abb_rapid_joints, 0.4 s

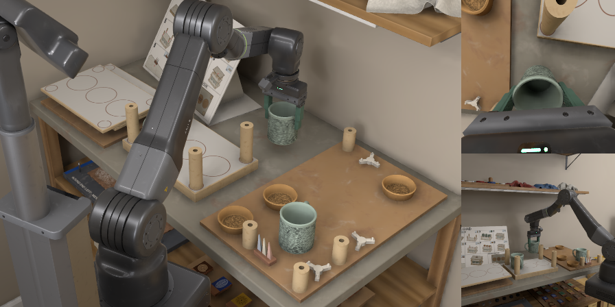R joints -2 55 55 0 69 9, 710 -44 107, 0 0 -100, 13 99 0, 83. Torso joints 498. Base. Camera -771 -671 1142, 72 38 -58, 47 -88 1
MoveAbsJ [-1.9,55.3,55.1,-0.1,69.4,9.3], vmax, fine, tool0;
g_MoveTo 83.2;
Set_torso [498.3];
Set_base [0.0,0.0,0.0];

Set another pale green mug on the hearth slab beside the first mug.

MoveAbsJ [-5.8,55.6,53.6,0.0,70.4,-4.8], vmax, fine, tool0;
g_MoveTo 73.2;
Set_base [0.1,0.1,0.0];
